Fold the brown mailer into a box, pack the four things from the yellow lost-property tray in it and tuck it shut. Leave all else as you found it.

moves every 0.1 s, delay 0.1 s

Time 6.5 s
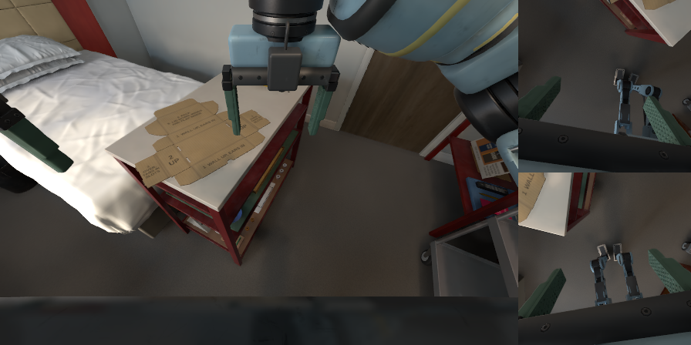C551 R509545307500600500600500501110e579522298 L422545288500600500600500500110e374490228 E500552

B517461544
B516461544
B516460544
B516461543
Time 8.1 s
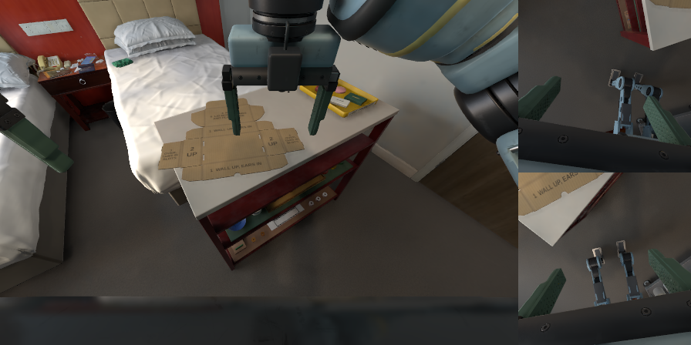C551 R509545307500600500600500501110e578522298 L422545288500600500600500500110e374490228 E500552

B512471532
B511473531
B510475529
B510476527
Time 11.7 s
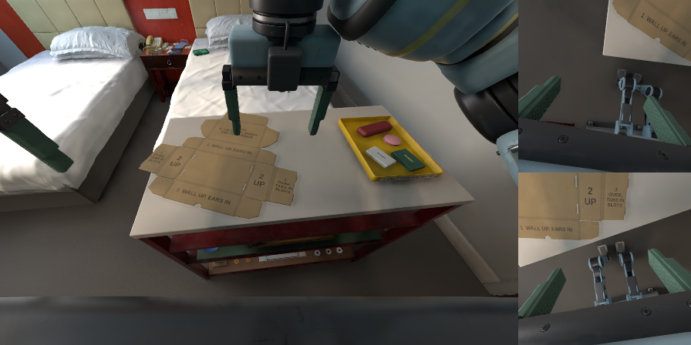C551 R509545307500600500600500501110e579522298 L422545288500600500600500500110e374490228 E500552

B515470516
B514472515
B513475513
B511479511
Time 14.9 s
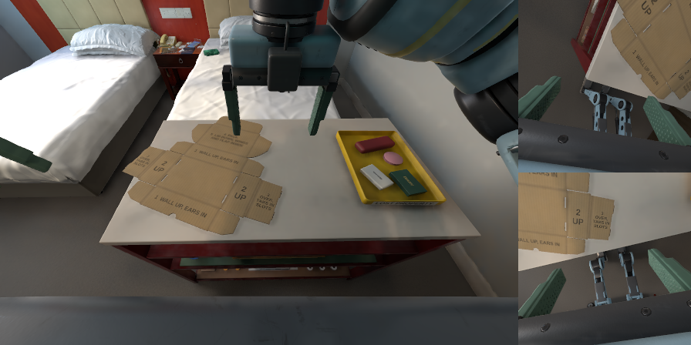C551 R509545307500600500600500501110e579522298 L396565297530595511592468521110e358530219 E500552

L513531519499505496500e501534526
L519530521499506497500e504530528
L524527522499508499500e507525532
L527525522499510500500e510519536
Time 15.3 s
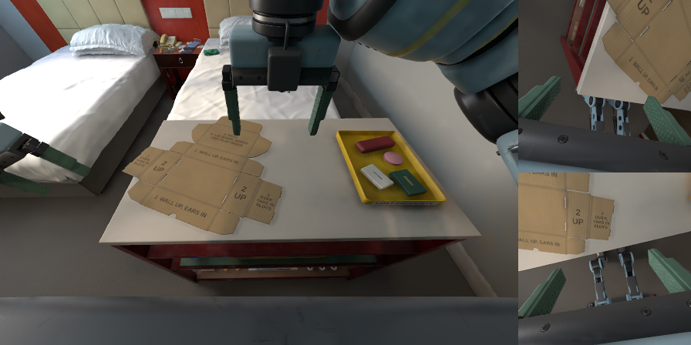C551 R509545307500600500600500501110e579522298 L401578306537593507591462515110e358545230 E500552

L528521522499510501500e512515536
L530518521500510503500e514512537
L530515520500511505500e515506536
L529512520501511506500e517502536
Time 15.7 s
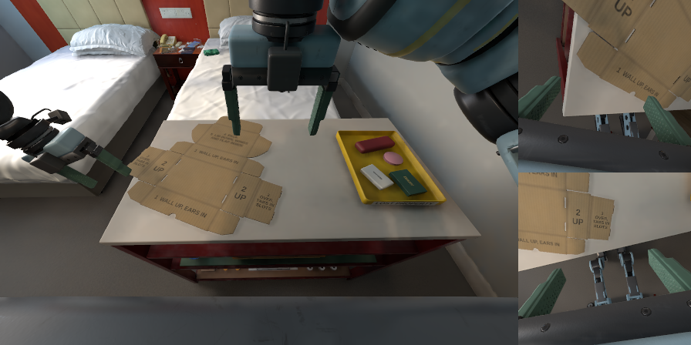C551 R509545307500600500600500501110e579522298 L414587316536593500593464501110e363552246 E500552

L527509519501511507500e517498533
L525508517501511508500e518495532
L522505516502510509500e518491530
L519502514502509509500e517490526
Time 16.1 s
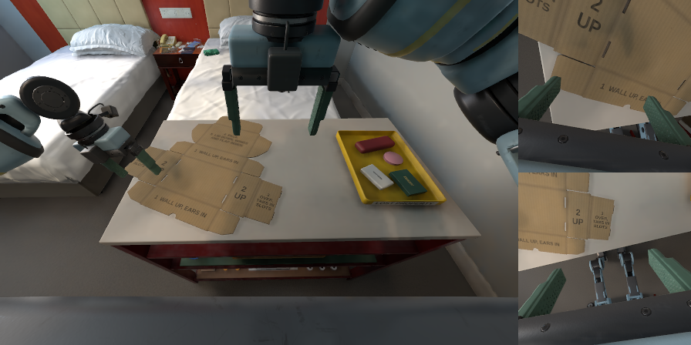C551 R509545307500600500600500501110e579522298 L426592324525597496595475484110e371552261 E500552

L516500513502508509500e516490522
L514499512503507508500e515490519
L511499511503506507500e513489516
L509499509502505507500e512490514
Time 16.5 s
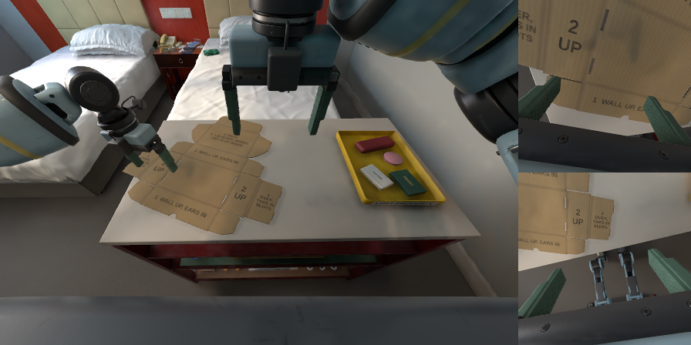C551 R509545307500600500600500501110e579522298 L433592330511599497595489472110e378547272 E500552

L507498507502504506500e510491511
L505498506502503505500e507494507
L502499504501502503500e505495505
L501499502500502502500
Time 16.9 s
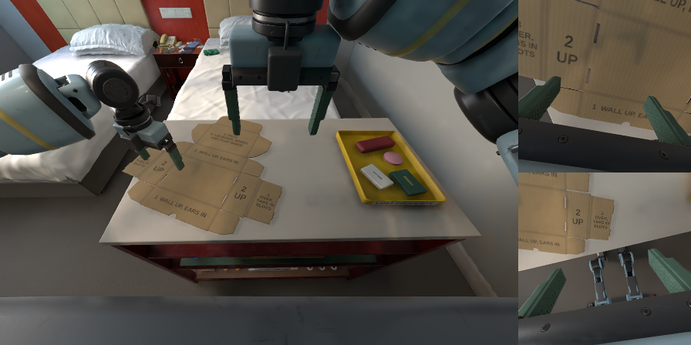C551 R509545307500600500600500501110e578522298 L436592333501600500594499465110e383543277 E500552

hold
L501500500
hold
hold
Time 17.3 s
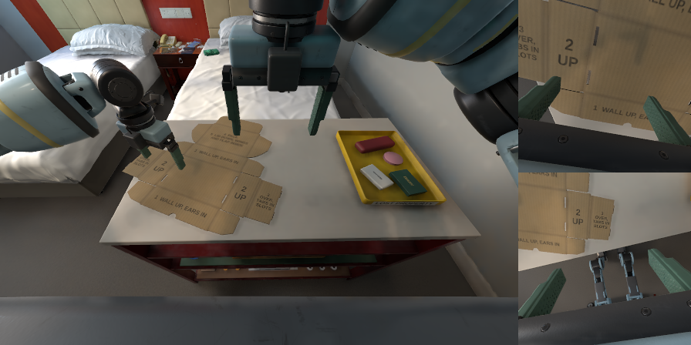C551 R509545307500600500600500501110e579522298 L437592334500600500593500464110e384542278 E500552

R494521504500504500460e503498499 L500504500500500500460
R487541508500508500460e505495498 L500507499500500500460
R486549510500510500460e501496499 L500509499500500499460
R486549510500511500460e496506502 L500509500501500499460
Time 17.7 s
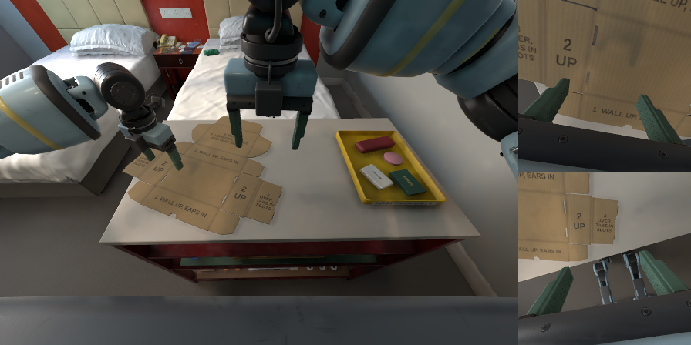C551 R505557309500600500600500493082e579522298 L437594334500600500593500464082e384543278 E500552

R486549510500510500460e491517505 L500509500500499500460
R486549510500510500460 L500509499500499500460
R486548510500510501460 L500509499500500500460
R486547510501510501469 L500507500500500500469
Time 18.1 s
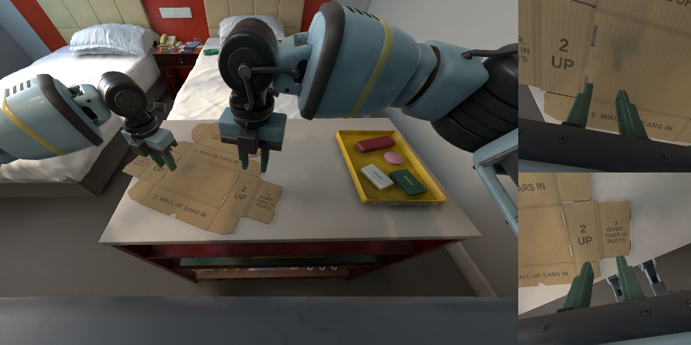C551 R500576313501600499598499480031e576527299 L437597333500600500593500464031e383545277 E500552

R486548509501510500500 L500505500
R487546508500509500500
R492527505500505500500 L500500500
R498509502
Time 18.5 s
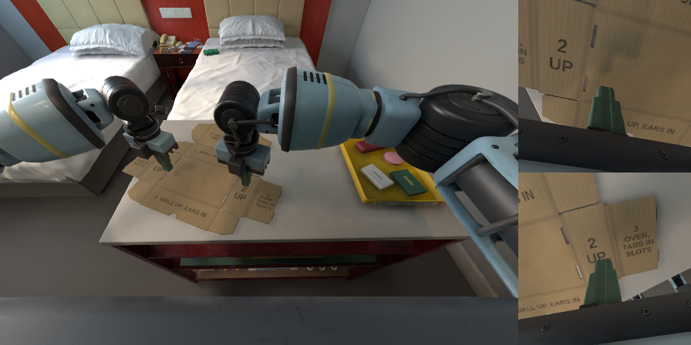C551 R494598317500600499594499465000e570538300 L437599333500600500593500464000e383546277 E500552

hold
R500500500
R500503500 L500503500
R501517499 L502517502
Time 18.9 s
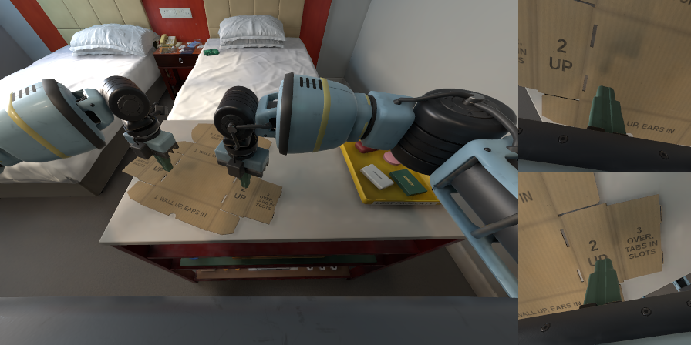C551 R493599317500600500593500464000e569540300 L437599333500600500593500464000e383546277 E500552

R503530498 L504530503
R503529498 L503529503
R501520499 L501520501
R500510500 L500509500
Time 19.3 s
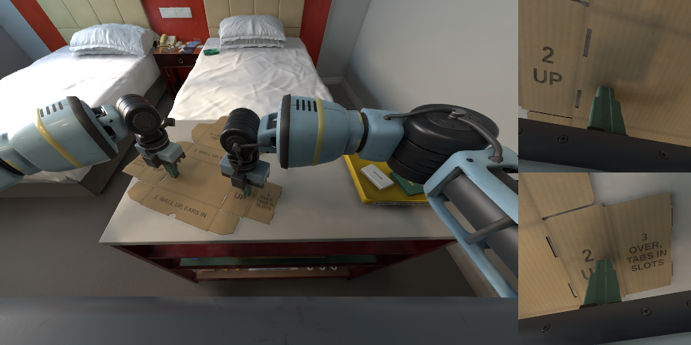C551 R494609317500600500593500464000e569545300 L438609334500600500593499465000e385550278 E500552

hold
hold
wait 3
R499500502
hold
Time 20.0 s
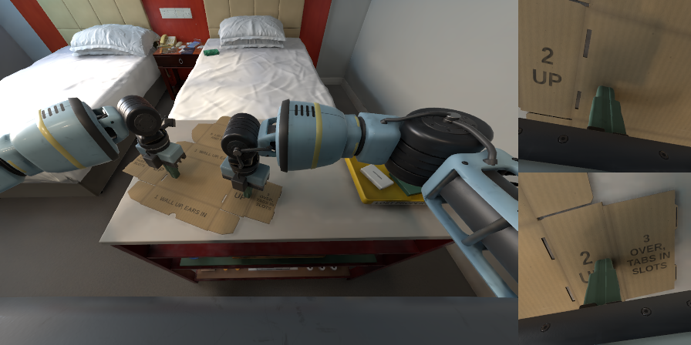C551 R494611317500600500593500464000e569546300 L438609335501600501593500465000e385551278 E500552

hold
hold
R500502501
R500504501
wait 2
R506505501500499500500 L504507497499499500500
R512506502500498500500 L510506494499498500500
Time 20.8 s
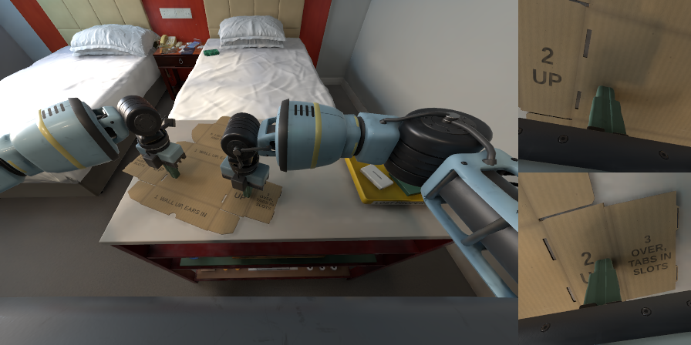C551 R494611317500600500593500464000e569547301 L438609335501600501594500465000e385551278 E500552

R518506503500497499500 L515506492499497500500e504500503
R521506504500495499500 L517506492499495500500
R523506504500494500500 L519506491499494500500
R525506504500494499500 L521506490499494500500
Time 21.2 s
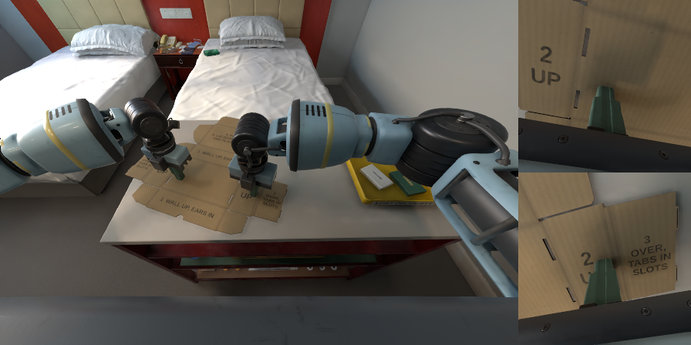C551 R500612318499600500595501469000e575546300 L443610333500600501595500469000e387551280 E500552

R527506505500494499500 L523506489499494500500
R528506505500493499500 L524506489499493500500
R529506505500493499500 L525506488499493500500
R529506505500493499500 L526506488499493500500
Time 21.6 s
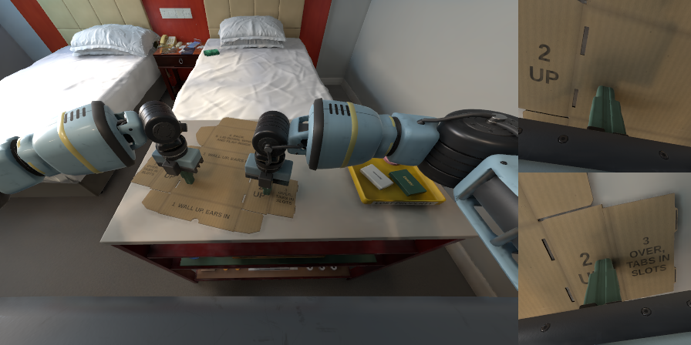C551 R510612320499600500598501478000e584546299 L452610329500600501598500479000e390552282 E500552

R529506505499492499500 L526506488499493500500e513502509
R528506505499492499500e520497494 L525506489499493500500
R526506505500493499500 L524506489499493500500
R524506505500494499500 L523506490499493500500
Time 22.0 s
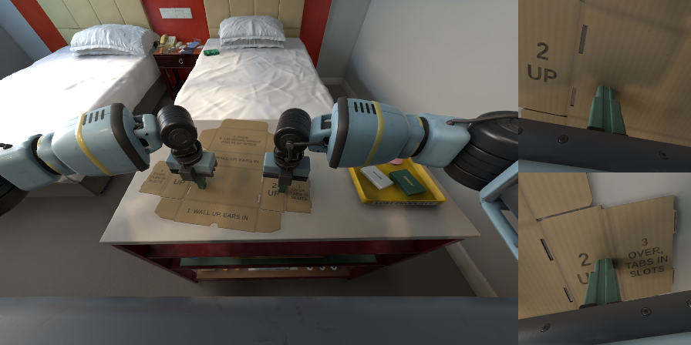C551 R521612322499600500599501490000e593545296 L463610324500600501599500490000e395552286 E500552

R522506504500494499500 L521506491499494500500
R520506504500495500500 L519506491499495500500
R518506503500496500500 L517506492499496500500
R515506503500496499500 L514506493499497500500
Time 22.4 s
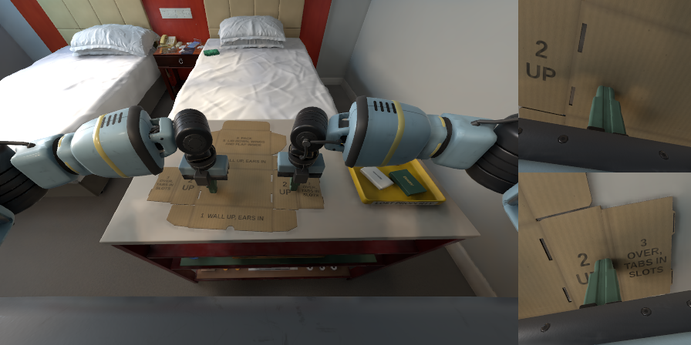C551 R529612323499600500600501498000e600544294 L471610321500600501600500499000e400554289 E500552

R510506502 L509506496499498499500
hold
hold
hold
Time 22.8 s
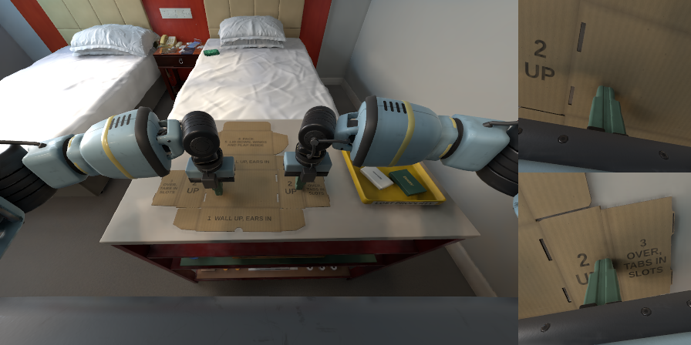C551 R533612324499600500600501502000e603544293 L475610319501600501600499502000e403554290 E500552

R502495500 L501495499
R503485498 L499485497
R504482485 L485482491
R507486470500501500500 L469488483
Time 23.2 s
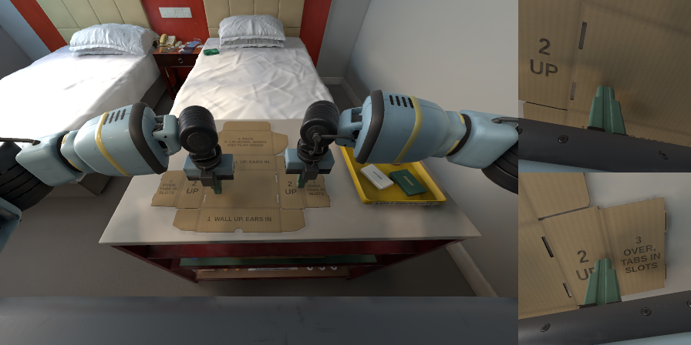C551 R533608322500600500600500502000e603542292 L474606318501600500600499502000e402553289 E500552

R508489464 L462491480500501500500e464491478
R508489463500501500500 L462492479
R508490464e516491490 L463492480
R508491467499501500500 L463492480500501500500
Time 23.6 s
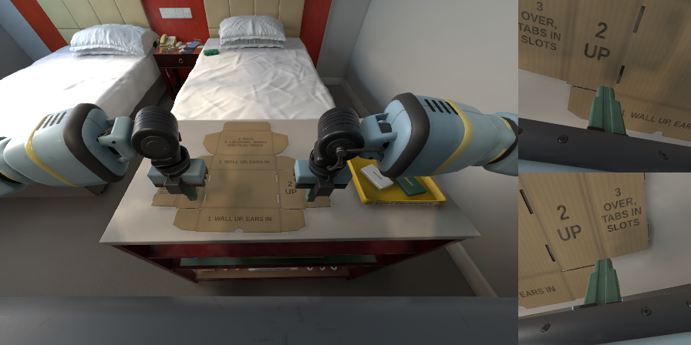C551 R537602307500600501600500500000e611540288 L458602309501600500600499501000e388550280 E500552

R505494479 L462492480
L465493481
L479496489
L493499496
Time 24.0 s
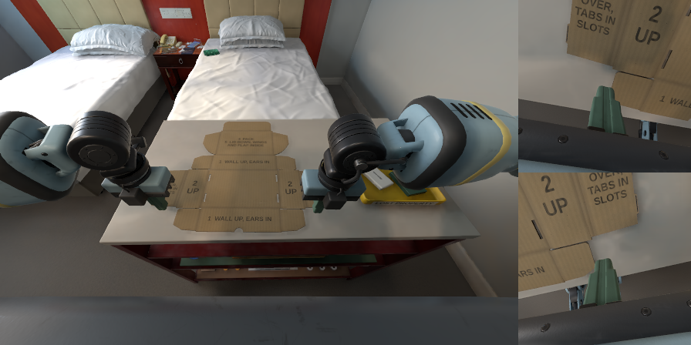C551 R539600300500600500600500500000e615538285 L442598301501600501600499500000e374547266 E500552

hold
hold
hold
hold
R500500499
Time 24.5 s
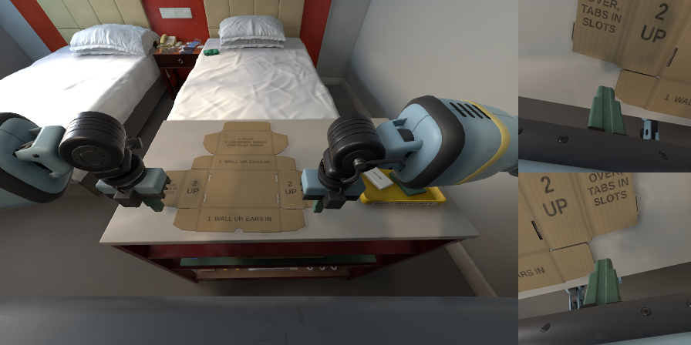C551 R539600300500600500600500500000e615538285 L442598301500600501600500500000e373547265 E500552

hold
R500500499
hold
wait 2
R499518500 L502518499500501500500
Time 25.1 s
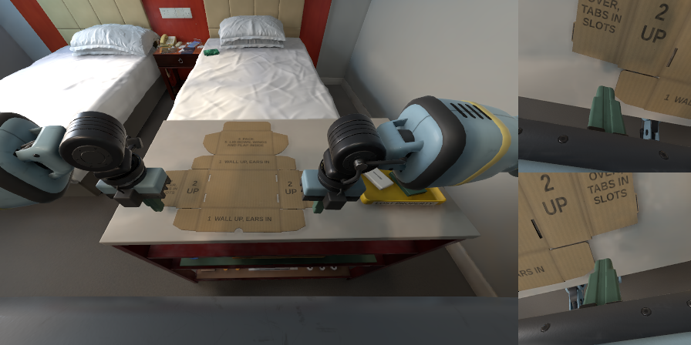C551 R539600299500600500600500500000e615538285 L442598301500600501600500500000e373547265 E500552

R497533500500501500500 L504534498
R498532500 L502532499
R499521500 L500521500e501505500
R500511499 L500511499
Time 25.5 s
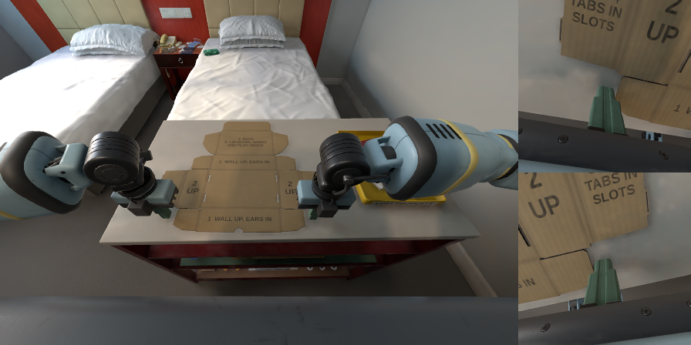C551 R538611299500600500600500499000e613543286 L443609300500600500600500499000e373551265 E500552

R500504500 L500504499500500500500
hold
hold
R498502500 L502502500
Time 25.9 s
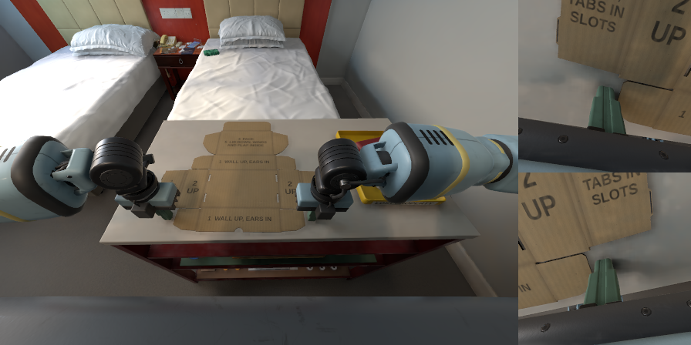C551 R538612300500600500600500499000e613544286 L443611301500600501600500499000e373551265 E500552

R496500500 L505500500
R492500500 L508500500
R491500500 L509500500
R494500500 L506500500
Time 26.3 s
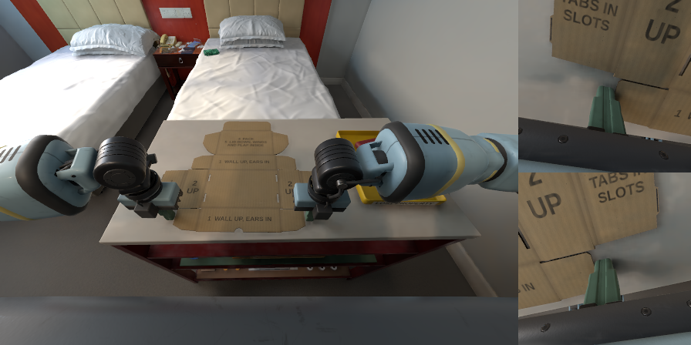C551 R536612299500600500600500499000e612544287 L445610300500600501600500499000e374552266 E500552

hold
hold
R497494500 L503494500
R496488500 L504488500
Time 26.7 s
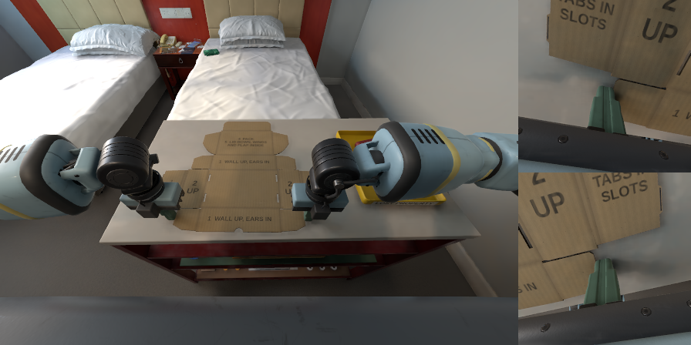C551 R535612299501600500600499499000e611545288 L445610300499600500600501500000e375552267 E500552

R493483500 L506484500
R491482499e494488504 L508482500
R489482500 L511482500
R490486500 L511486500
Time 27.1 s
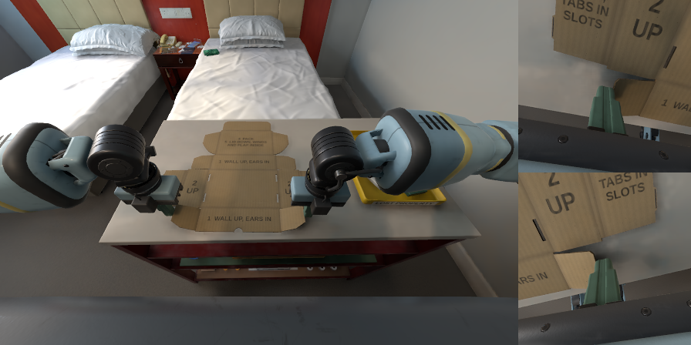C551 R534605299501600500600499499000e610541289 L447603301499600501600501500000e376549268 E500552

R498501500 L502502500
R507517500 L493517500
R509523500 L491523500
R506520500 L494521500
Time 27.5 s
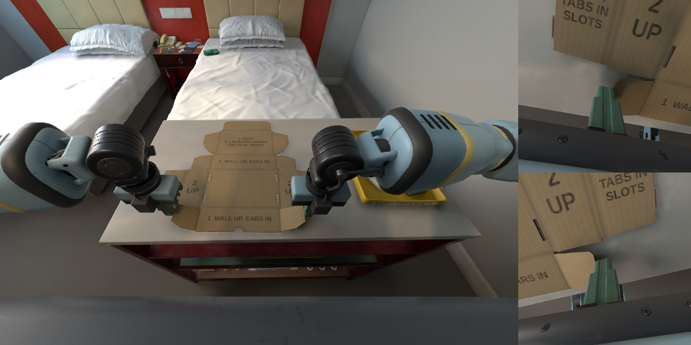C551 R534606299501600500600499499000e610541288 L446604301499600501600501500000e376550268 E500552

R501511500 L500511500
R495500500 L505500500
R491488500 L509488500e506493508
R487480500 L513480500e508489511
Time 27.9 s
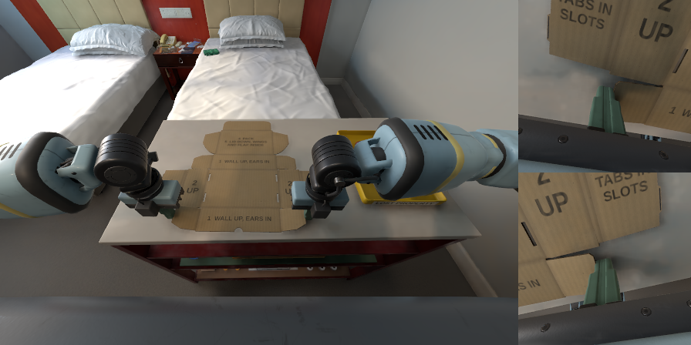C551 R535610299500600500600500499000e610543288 L446608301500600500600500500000e375552267 E500552

R483479500 L517479500
R480483500 L519483500
R480488500 L521488500
R479492500 L520492500
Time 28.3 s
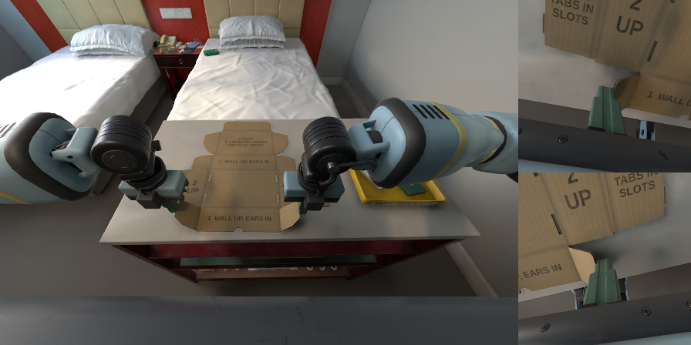C551 R528601300500600500600500499000e606539291 L452599301500600500600500499000e379548272 E500552

R482495500 L517495500
R485497500501500500500 L516496500
R486501501 L515501500
R485506501 L514506500
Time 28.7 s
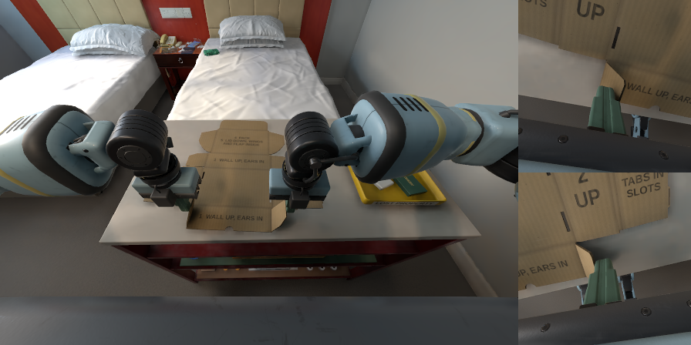C551 R522599299500600500600500499000e599538294 L459598300500600500600500499000e384548278 E500552

R485509500 L515509500
R485510500e486502505 L516509500
R486511500 L514510500
R487512501 L512512500
